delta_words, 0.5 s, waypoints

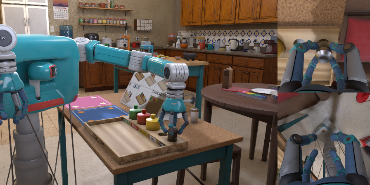R -350 223 678, 1 100 1, -81 1 59, 43, tips 0 -28 123, 28 0 123, 0 28 123, -29 0 123. L 126 339 896, -2 100 -1, 96 2 -29, 35, tips 0 24 123, 24 0 123, 0 -24 124, -24 0 123. Base. Camera 1183, 0 21 98, 100 -1 0

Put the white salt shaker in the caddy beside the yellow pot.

R right 0 close 1t500500500i500500500m500500500r500500500 L open 19t500509500i509500500m500489500r490500500 B500500500
